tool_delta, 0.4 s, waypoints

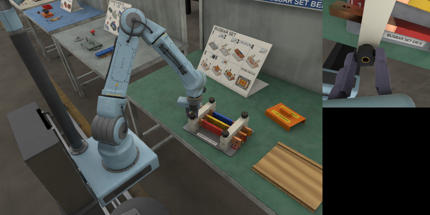R 70 719 799, 0 100 0, 95 0 -30, 29. Camera 824, -8 63 77, 99 12 0

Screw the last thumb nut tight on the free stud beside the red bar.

R491497501500500572471
